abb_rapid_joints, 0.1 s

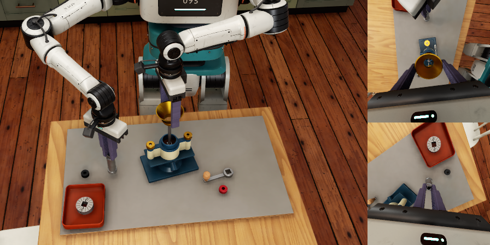R joints 85 49 -95 94 -94 81 -100, 489 -261 133, 0 0 -100, -55 -83 0, 17. L joints 109 -2 -100 75 -69 85 2, 445 -70 278, 0 0 -100, -95 -31 0, 84. Torso joints 387. Base. Camera 1342 -95 1254, -66 5 -75, 4 100 3
T_ROB_R: MoveAbsJ [85.0,48.6,-95.5,94.3,-94.2,81.1,-100.3], vmax, fine, tool0;
T_ROB_R: g_MoveTo 16.9;
T_ROB_L: MoveAbsJ [108.5,-1.8,-100.2,74.6,-69.2,85.2,1.7], vmax, fine, tool0;
T_ROB_L: g_MoveTo 84.5;
Set_torso [386.5];
Set_base [0.0,0.0,0.0];

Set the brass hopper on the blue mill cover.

T_ROB_R: MoveAbsJ [85.1,48.7,-95.4,94.5,-94.2,81.2,-100.2], vmax, fine, tool0;
T_ROB_R: g_MoveTo 0.0;
T_ROB_L: MoveAbsJ [107.4,-1.7,-100.9,75.2,-70.1,84.1,2.1], vmax, fine, tool0;
T_ROB_L: g_MoveTo 74.8;
